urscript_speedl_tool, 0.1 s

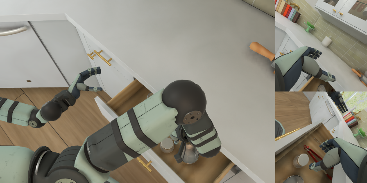R 50 880 300, -4 100 0, -68 -3 73, 61, tips 12 3 105, 18 76 106, 3 76 106, -10 76 102. L -201 747 478, 99 4 15, 15 -1 -99, 78, tips 13 6 104, 18 -85 105, 3 -84 105, -10 -85 103. Camera 1758, -7 87 49, 100 8 0

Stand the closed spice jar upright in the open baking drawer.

speedl(in_tool([0.050, 0.003, -0.236, -0.03, -0.01, 0.01]), a=5) # right
rq_move(62) # right
set_thumb([0.000, 0.000, 0.000]) # right
set_index([0.000, 0.000, 0.000]) # right
set_middle([0.000, 0.000, 0.000]) # right
set_ring([0.000, 0.000, 0.000]) # right
speedl(in_tool([0.000, 0.000, 0.000, 0.00, 0.00, 0.00]), a=5) # left
rq_move(8) # left
set_thumb([0.000, 0.000, 0.000]) # left
set_index([0.000, 0.000, 0.000]) # left
set_middle([0.000, 0.000, 0.000]) # left
set_ring([0.000, 0.000, 0.000]) # left
